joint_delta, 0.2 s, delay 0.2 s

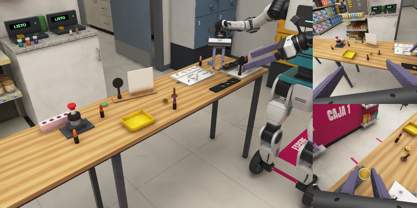R joints -48 44 51 126 -91 69 -41, 335 -396 934, 54 39 -74, 59 -81 0, 34. L joints 64 23 -46 93 78 -63 165, 573 -56 1130, 33 -80 -50, -93 -37 0, 128. Torso joints 404. Base. Camera 1499 470 1531, -54 -67 -51, -76 64 -4

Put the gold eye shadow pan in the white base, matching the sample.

R501503498499499500502496 L500499500496502500497500 B448500501
